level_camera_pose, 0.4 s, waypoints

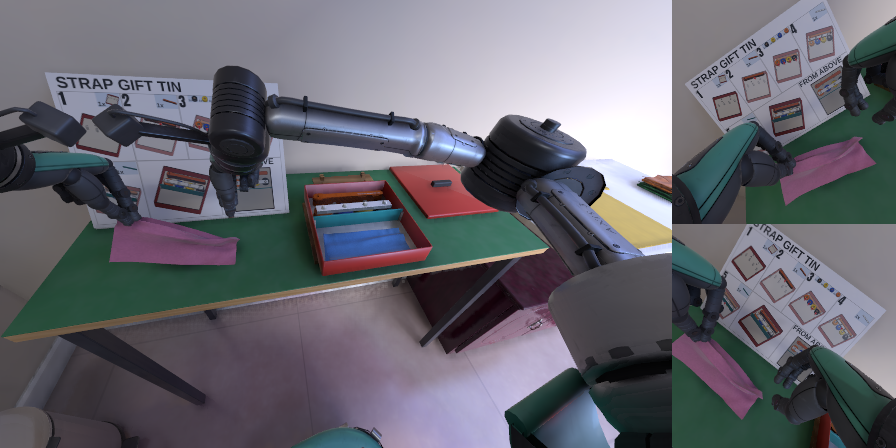R -168 270 317, -14 99 -3, -39 -3 92, 15, tips 16 32 124, 25 61 126, 6 62 125, -10 41 63, -22 39 58. L -313 268 270, 13 99 6, 24 3 -97, 0, tips 14 -43 125, 23 -47 125, 7 -55 127, -10 -43 56, -22 -42 52. Base. Head -22 30. Camera 397, 6 69 73, 100 -9 0
R458568329486599497461497592015t500500500i500500500m500500500r500500500l500500500 L422567318513599506524503403000t500500500i500500500m500500500r500500500l500500500 B500500500 E500500

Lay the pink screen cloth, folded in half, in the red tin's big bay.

R453592331486599497461497592029t500493500i499508499m500507500r500499502l500499502 Lt502490497i499503499m499507497l501500499
